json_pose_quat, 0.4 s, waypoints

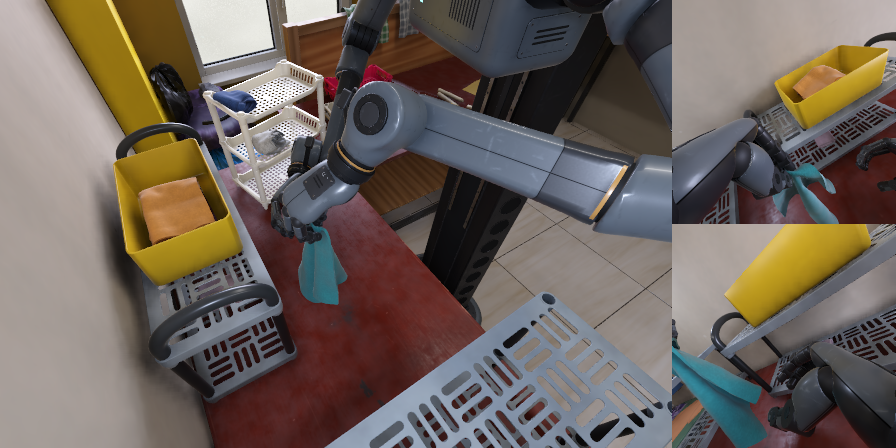R 432 22 169, -14 94 -30, 99 12 -9, 36, tips 17 21 123, 26 73 125, 6 73 124, -15 73 121. L 434 177 343, -4 -22 -97, -99 -12 7, 0, tips 12 -37 124, 24 -50 125, 6 -54 125, -13 -48 121. Base. Camera 500 534 743, -19 -63 -75, -94 33 -3
{"right": {"position": [0.432, 0.022, 0.169], "rotation": [0.466, -0.555, -0.584, -0.367], "gripper": 0.036, "thumb": [0.017, 0.021, 0.123], "index": [0.026, 0.073, 0.125], "middle": [0.006, 0.073, 0.124], "ring": [-0.015, 0.073, 0.121]}, "left": {"position": [0.434, 0.177, 0.343], "rotation": [0.098, 0.747, -0.655, 0.056], "gripper": 0.000, "thumb": [0.012, -0.037, 0.124], "index": [0.024, -0.050, 0.125], "middle": [0.006, -0.054, 0.125], "ring": [-0.013, -0.048, 0.121]}, "base": [0.000, 0.000, 0.000]}

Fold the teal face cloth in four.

{"right": {"position": [0.437, 0.023, 0.164], "rotation": [0.462, -0.560, -0.579, -0.371], "thumb": [0.017, 0.020, 0.123]}, "left": {"position": [0.428, 0.174, 0.342], "rotation": [0.092, 0.831, -0.543, 0.078], "thumb": [0.019, -0.058, 0.116], "index": [0.023, -0.038, 0.120], "middle": [0.006, -0.047, 0.122], "ring": [-0.013, -0.047, 0.121]}}
